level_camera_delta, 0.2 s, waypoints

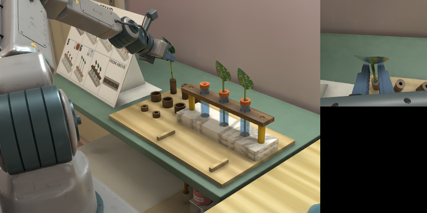R -4 485 1288, 54 58 61, 75 -2 -66, 13. Camera 624, -3 45 89, 100 7 0

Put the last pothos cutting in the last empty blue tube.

R500500500500500500497
